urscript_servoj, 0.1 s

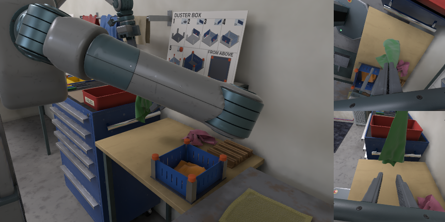R joints 62 48 -82 120 90 -37 -29, 494 -20 1070, 2 81 -59, 100 -2 1, 36. L joints 133 36 -125 129 -73 54 28, 483 132 1237, 12 -16 -98, 80 61 0, 2. Torso joints 877. Base. Camera -32 -847 1428, 54 77 -36, 82 -57 1
servoj([1.0863, 0.8368, -1.4381, 2.0949, 1.5755, -0.6528, -0.5119]) # right
rq_move(183) # right
servoj([2.3153, 0.6330, -2.1871, 2.2587, -1.2695, 0.9468, 0.4830]) # left
rq_move(251) # left
set_torso([0.877])
set_base([0.000, 0.000, 0.0000])

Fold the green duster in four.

servoj([1.0639, 0.8521, -1.4321, 2.1360, 1.4872, -0.6003, -0.4004]) # right
servoj([2.3440, 0.6074, -2.2080, 2.2876, -1.3069, 0.9331, 0.7023]) # left
rq_move(255) # left
set_base([0.000, 0.000, 0.0004])
